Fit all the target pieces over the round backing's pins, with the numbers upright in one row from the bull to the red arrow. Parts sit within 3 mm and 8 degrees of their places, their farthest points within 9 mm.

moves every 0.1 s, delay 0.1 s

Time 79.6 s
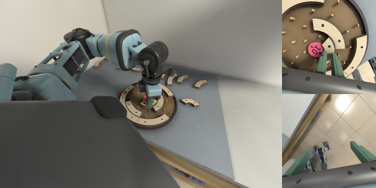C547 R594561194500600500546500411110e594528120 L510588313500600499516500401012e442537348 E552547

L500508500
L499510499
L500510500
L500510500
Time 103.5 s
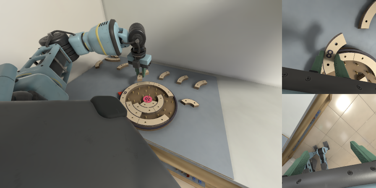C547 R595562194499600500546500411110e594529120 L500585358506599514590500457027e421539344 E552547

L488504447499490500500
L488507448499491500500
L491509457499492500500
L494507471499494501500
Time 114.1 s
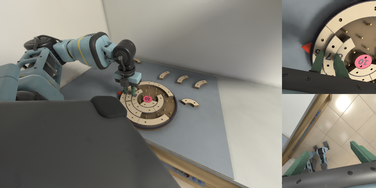C547 R595562194500600500546500411110e595529120 L486593331500600501594500465028e410541340 E552547

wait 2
L500504500
L500500500499500500504
L500499500
hold
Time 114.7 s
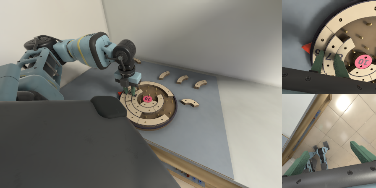C547 R595562194499600500546500411110e594529120 L486592331499600500594501465029e410541339 E552547

hold
L500499500
L500494500
L500489500
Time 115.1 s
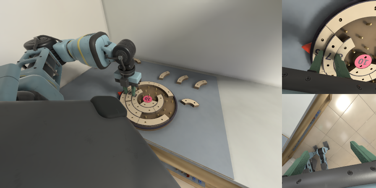C547 R595562194500600500546500411110e594529120 L486592331500600500594500465032e410541339 E552547

L500491500
hold
hold
L500500500500500500481
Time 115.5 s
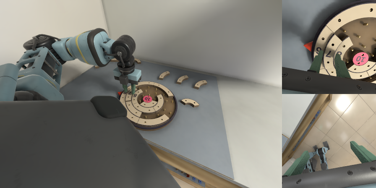C547 R595562194500600500546500411110e594529120 L486589331500600500594500465032e410541339 E552547

hold
hold
hold
L500501500
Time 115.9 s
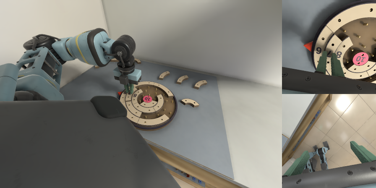C547 R595562194500600500546500411110e594529120 L486589331500600500594500465013e410541339 E552547

L500504500
L500508500
L500509500
L500509500
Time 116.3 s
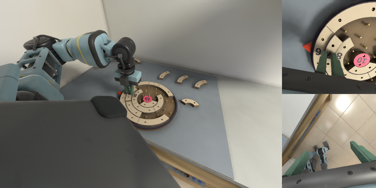C547 R595562194500600500546500411110e594529120 L486591331500600500594500465013e410541339 E552547

L500509500
L500509500
hold
L500510500
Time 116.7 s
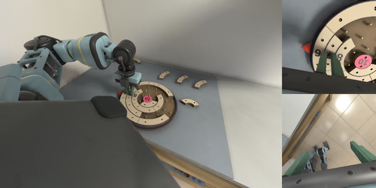C547 R595562194500600500546500411110e595529121 L486593331500600500594500465013e410541340 E552547

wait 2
L500502500
L500493500
L500481500
L500473500500501499527
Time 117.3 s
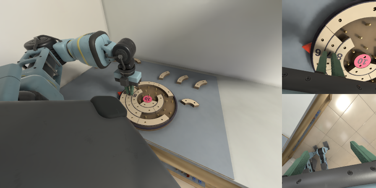C547 R595562194499600499546500411110e594529120 L486590331499600500594500465013e410541339 E552547

L500480502500505500500
L500492505500510500500
L500499509500518500500
L500501513500525500500
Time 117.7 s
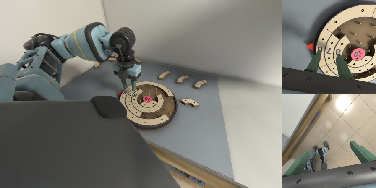C547 R595562194500600500546500411110e594529120 L486584332500600500589500454040e411540340 E552547

L500502513501527500500
L500502511501524500500
L500501508500516500500
L500501504500508500500
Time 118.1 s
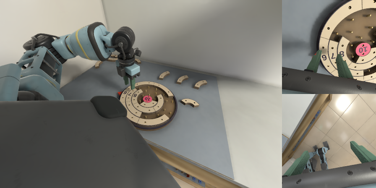C547 R595562194500600500546500411110e594529120 L486584337500600500567500425040e410540339 E552547

L500501502500503500500
hold
L500500500
hold
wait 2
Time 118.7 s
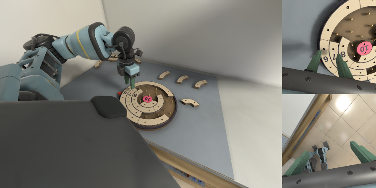C547 R595562194500600500546500411110e594529120 L486585338500600500563500423040e410541339 E552547

B502502497
B509508490
B518517480
B526523473
B528525471
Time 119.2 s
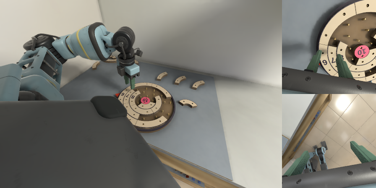C547 R595562194500600500546500411110e594529121 L486584338500600500563500422040e411541340 E552547

B524522475
B516515482
B507506492
hold
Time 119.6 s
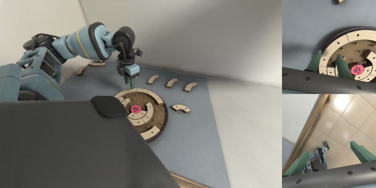C547 R595562194500600499546500411110e594529119 L486585338500600500563500423040e410540339 E552547

hold
hold
hold
hold
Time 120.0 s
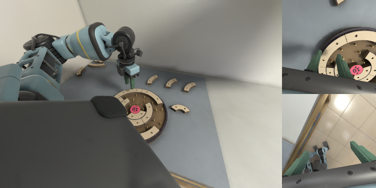C547 R595562194500600500546500411110e594529120 L486584338500600500563500423040e411541340 E552547

hold
L497500502500501500500
L493500507500502500500
L484501517500504500500
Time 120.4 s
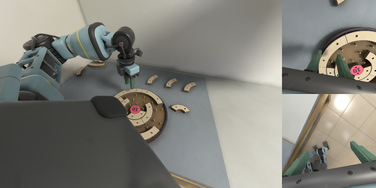C547 R595562194500600500546500411110e594529120 L486585339500600500563500422040e410541339 E552547

L475502526500507500500
L467502533500509500500
L463502537500510500500
L462502539501511500500
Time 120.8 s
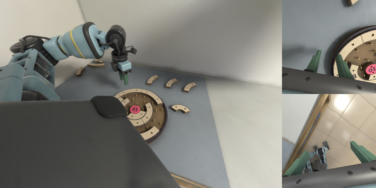C547 R595562194500600500546500411110e594529120 L476585349500600500555500416040e401541334 E552547

L462502539501511500500
L461502539500511500500
L462502539500511500500e491502493
L462502539501511501500e494504495
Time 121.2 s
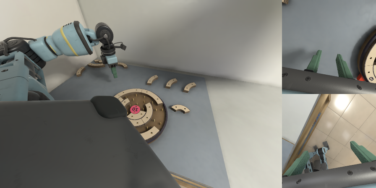C547 R595562194500600500546500411110e594529120 L459586366500600499541499409040e393541328 E552547

L462502539501512501500
L462503538501512500500
L462502539501511500500
L462502539501511501500
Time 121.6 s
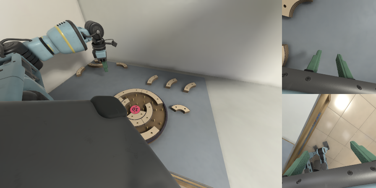C547 R595562194500600500546500411110e594529120 L442587383500600500524499403040e392541326 E552547

L462502539501511501500
L462502539500511500500
L463502539500511500500
L467503536501510501500
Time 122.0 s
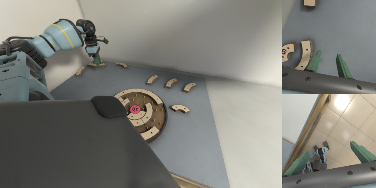C547 R595562194500600500546500411110e594529120 L425588400500600499509499400040e396541330 E552547

L473502531501509501500
L482501521501506500500
L491501511501503500500
hold
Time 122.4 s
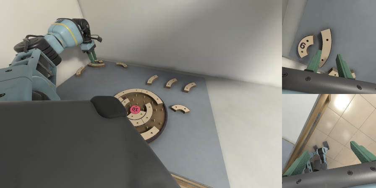C547 R595562194500600500546500411110e594529120 L413589412501600499496499400040e405541337 E552547

hold
hold
hold
L500504501
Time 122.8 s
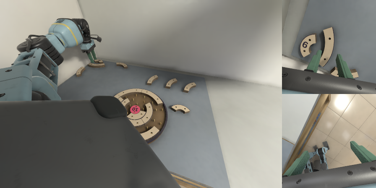C547 R595562194500600500546500411110e594529120 L412589413500600500495500400040e406541337 E552547

L500509501
L501512501
L500514500
L500516500
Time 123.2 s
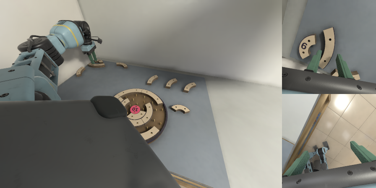C547 R595562194500600500546500411110e594529120 L412592414500600500495500400040e407542337 E552547

L500517500
L501512500
L500506500
hold
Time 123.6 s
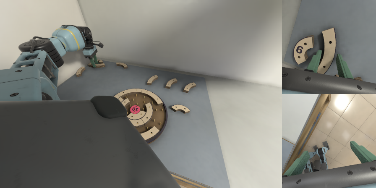C547 R595562194500600500546500411110e594529120 L412599414500600500495500400040e406543337 E552547

hold
L500500500500500500486
hold
hold
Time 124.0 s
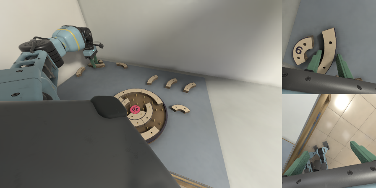C547 R595562194500600500546500411110e594529120 L412599414500600500495500400037e406543337 E552547

hold
L500499500
L500492500500500500497
L500484500
L500474500
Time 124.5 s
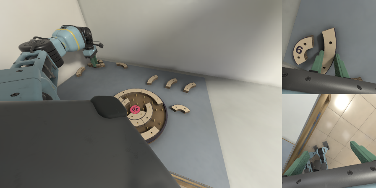C547 R595562194500600500546500411110e594529120 L412598414500600500495500400028e406543337 E552547

L501469499
L506478494500498500500
L513492487500496500500
L523499477500492500500
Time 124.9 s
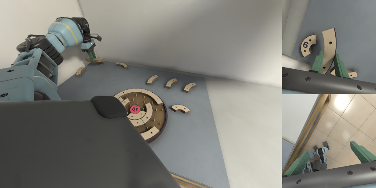C547 R595562194500600500546500411110e594529120 L413587413500600500496500400028e406541337 E552547

Re501500500 L531500467500489500500e476502482
L536500462499487500500
L538500461499487499500
L538500460499487500500
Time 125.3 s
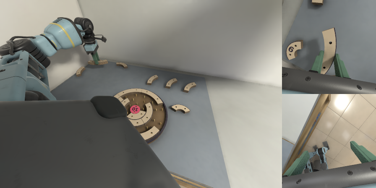C547 R594561194499600500546500411110e594529120 L426586400500600501511501401028e396541330 E552547

L539500460499486499500
L539500461500486499500e494503496
L539501460499486499500
L540500460499487499500
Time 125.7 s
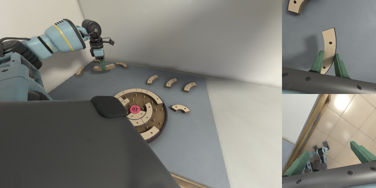C547 R595562194500600500546500411110e594529120 L442586383500600501531501405028e391541326 E552547

L540500460499487500500
L540500460499486500500
L539501460499486499500
L538500461500487499500
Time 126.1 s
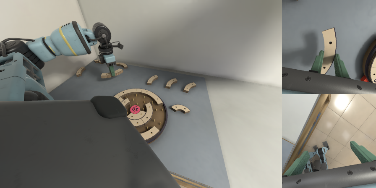C547 R595562194500600500546500411110e594529120 L459587365499600500550501413028e393541328 E552547

L538500461500487500500
L539500461499486500500
L539500461499486499500
L538500461499486499500
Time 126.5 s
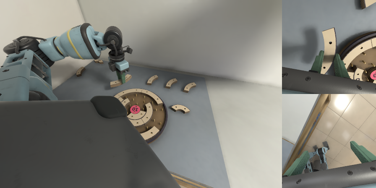C547 R595562194500600500546500411110e594529120 L476587348500600501566501425028e401541334 E552547

Re499500500 L538500461499486500500e537498520
L539500461499486500500
L539499461500487500500
L538500461500487500500
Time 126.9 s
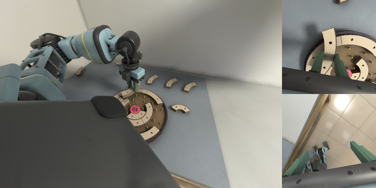C547 R594562194500600500546500411110e594528120 L493586331500600500580500440028e417540343 E552547

L538500461499486499500
L538501461499486499500e555497509
L538502461500486500500e560496505
L536503463500487500500e557498501
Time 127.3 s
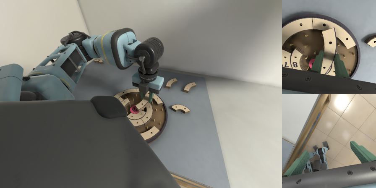C547 R595562194500600500546500411110e594528120 L509587314500600500590500457028e441540348 E552547

L533505466499488500500e553499496
L523504476499492500500e535498496
L513503487500495499500e519500497
L505501495
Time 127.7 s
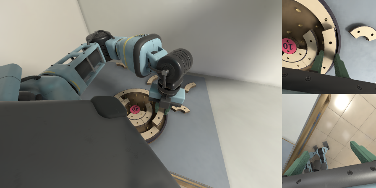C547 R595562194500600500546500411110e594529120 L523589300499600500596501473028e463539347 E552547

hold
hold
hold
L501502501
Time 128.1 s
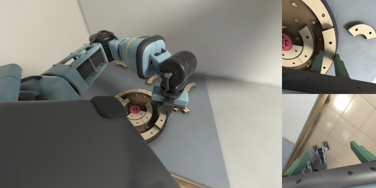C547 R595562194500600500546500411110e594529120 L524589298500600500597500475028e465539347 E552547

L501504502
L501505502
L500506501
L500508500
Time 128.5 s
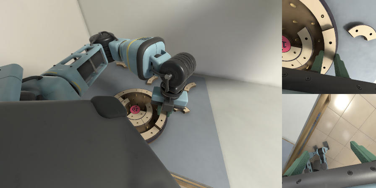C547 R595562194500600500546500411110e594529120 L525590299500600500597500475028e465540347 E552547

L500509500
L500510500
L500512500
L500512500
